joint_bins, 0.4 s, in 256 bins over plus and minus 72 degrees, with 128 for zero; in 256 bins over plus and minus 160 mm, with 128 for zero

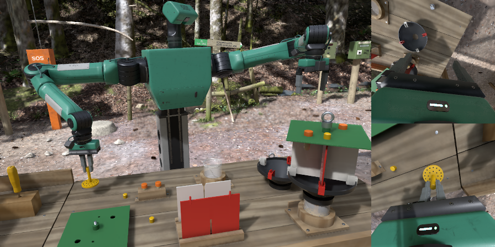R joints 72 98 -102 129 -108 66 -129, 324 -478 899, 0 -1 -100, -29 -96 1, 14. L joints 118 69 -106 103 102 -98 34, 532 428 1177, 0 0 -100, 0 100 0, 110. Torso joints 698. Base. Camera 1353 -361 1368, -91 28 -29, 30 95 -4

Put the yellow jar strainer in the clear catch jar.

130 111 137 140 128 143 155 0 128 128 128 128 128 128 128 255 128 128 128 128
